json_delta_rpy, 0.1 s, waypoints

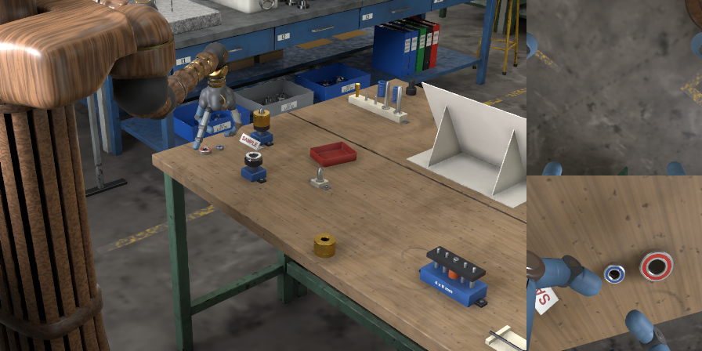R 802 135 55, 1 -1 -100, -13 99 -1, 41, tips 0 -31 162, 143 0 160, 0 30 163, -144 6 159. L 447 580 289, 15 -2 -99, -39 -92 -5, 195, tips 0 110 179, 110 0 179, 0 -110 179, -110 0 179. Base. Camera -991 -1336 1094, 72 52 -46, 58 -81 0

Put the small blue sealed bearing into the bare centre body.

{"right": {"position": {"x": -2.4, "y": -2.7, "z": 1.7}, "rotation": {"roll": 0.3, "pitch": 0.4, "yaw": 0.7}, "thumb": {"thumb_x": 0.0, "thumb_y": 0.1, "thumb_z": 0.0}, "index": {"index_x": 3.9, "index_y": 0.0, "index_z": -3.9}, "middle": {"middle_x": 0.0, "middle_y": 0.1, "middle_z": -0.2}, "ring": {"ring_x": -3.6, "ring_y": -5.6, "ring_z": -3.1}}, "left": {"position": {"x": -2.4, "y": -2.7, "z": 1.8}, "rotation": {"roll": 0.2, "pitch": -0.1, "yaw": 0.0}}, "base": {"forward": -0.3, "left": -0.7, "turn_left": -0.1}}
